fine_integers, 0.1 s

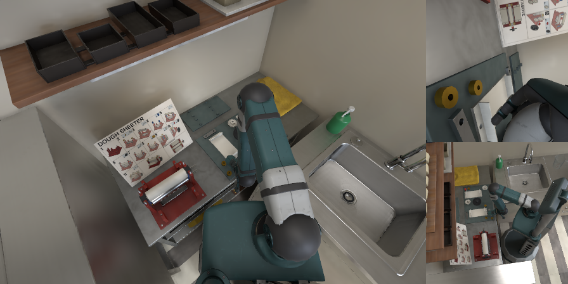R 444 51 69, 43 -39 -81, 68 74 0, 17, tips 15 25 124, 16 70 125, 6 43 74. Base. Camera 8 174 971, 53 1 -85, 1 -100 0
44379,5112,6870,9231,23764,-2955,1688,1528,2456,12427,1567,6987,12534,618,4300,7367,0,0,0

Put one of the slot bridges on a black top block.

44976,4617,4461,9442,23694,-3024,1705,1459,2375,12430,1564,6896,12522,615,4311,7389,2,0,0
